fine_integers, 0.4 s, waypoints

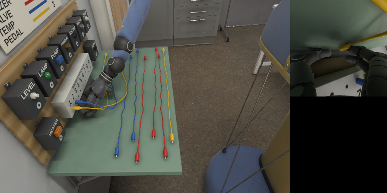R 911 -48 815, 67 49 -56, -48 86 18, 40, tips 0 -32 159, 15 30 160, -15 31 160. Base. Camera 534 523 1410, 10 -73 -67, -99 -4 -9
91119,-4751,81516,-4517,21597,4822,3966,0,-3173,15891,1517,3024,16010,-1517,3062,16030,0,0,0

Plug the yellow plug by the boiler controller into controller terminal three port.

90236,-8241,81511,-4519,21599,4818,3955,0,-3164,15893,1517,3029,16001,-1517,3075,16018,0,1,-2
